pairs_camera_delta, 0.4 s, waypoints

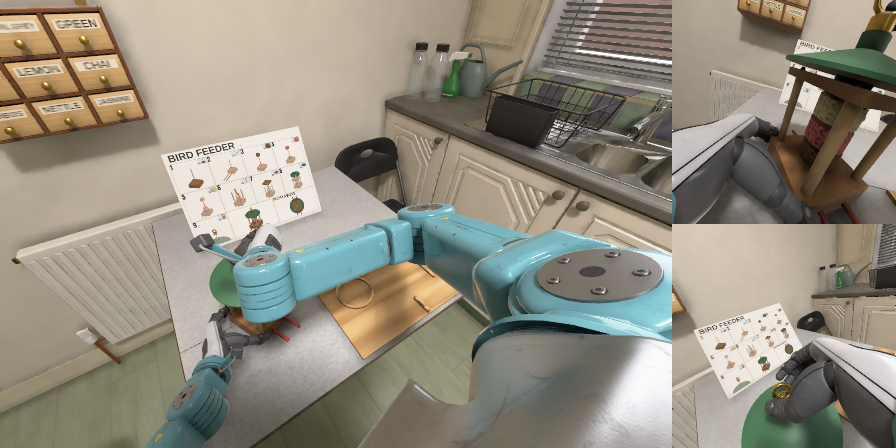R -185 50 536, -70 24 67, 45 -58 68, 30, tips 15 24 125, 21 68 125, 4 69 125. L -208 230 642, 46 -4 89, 83 37 -41, 96, tips 16 15 121, 22 -108 123, 5 -106 126. Base. Head -45 41. Camera 1368, 0 -76 -65

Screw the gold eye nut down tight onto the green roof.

R: position x=+2 y=-7 z=-6 rotation rx=+0.0 ry=-3.5 rz=-3.0 grip=-1 thumb thumb_x=+0 thumb_y=+1 thumb_z=+0 index index_x=+0 index_y=+0 index_z=+0 middle middle_x=+0 middle_y=+0 middle_z=+0 | L: position x=+0 y=+1 z=+1 rotation rx=-0.4 ry=+0.3 rz=-0.5 thumb thumb_x=+0 thumb_y=+0 thumb_z=+0 index index_x=+0 index_y=+0 index_z=+0 middle middle_x=+0 middle_y=+0 middle_z=+0 | head pan=+0.1 tilt=+0.0
